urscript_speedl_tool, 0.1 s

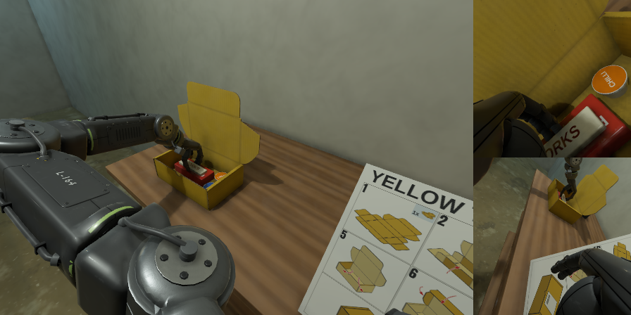R 199 334 64, 0 100 0, -39 0 92, 81, tips 12 -11 103, 20 89 104, 6 90 105, -8 34 56, -18 33 50. L -146 430 610, -4 100 4, -63 1 -78, 26, tips 12 -18 105, 20 -56 106, 5 -57 105, -9 -36 47, -18 -35 43. Base. Head 69 33. Camera 1296, 0 55 84, 100 0 0

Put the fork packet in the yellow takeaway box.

speedl(in_tool([0.000, 0.000, 0.000, 0.00, 0.00, 0.00]), a=5) # right
rq_move(0) # right
set_thumb([0.000, 0.000, 0.000]) # right
set_index([0.000, 0.000, 0.000]) # right
set_middle([0.000, 0.000, 0.000]) # right
set_ring([0.000, 0.000, 0.000]) # right
set_little([0.000, 0.000, 0.000]) # right
speedl(in_tool([-0.005, 0.003, 0.000, 0.00, 0.00, 0.00]), a=5) # left
rq_move(168) # left
set_thumb([0.000, 0.000, 0.000]) # left
set_index([0.000, 0.000, 0.000]) # left
set_middle([0.010, -0.013, 0.000]) # left
set_ring([0.000, 0.000, 0.000]) # left
set_little([0.000, 0.000, 0.000]) # left
set_base([0.000, 0.000, 0.00])
set_head([0.00, 0.00])
